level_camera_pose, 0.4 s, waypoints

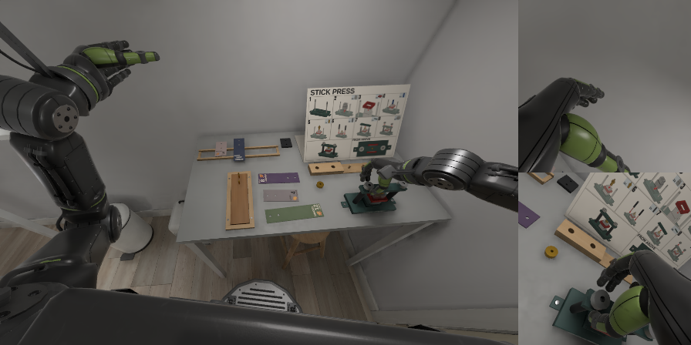R 351 450 318, 0 100 -1, -4 1 100, 35, tips 15 22 124, 24 72 125, 6 72 125, -10 40 66, -21 39 58. L -252 119 420, 61 5 79, 79 -4 -61, 96, tips 15 12 123, 21 -106 124, 4 -106 125, -13 -107 122, -28 -104 102. Base. Camera 577, 0 77 63, 100 0 0
R588613329500600499496501600035t500500500i500500500m500500500r500500500l500500500 L437530355561505579579496439096t500500500i500500500m500500500r500500500l500500500 B500500500

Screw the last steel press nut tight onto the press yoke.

R588613330500600500445500583035t500499500l501500501
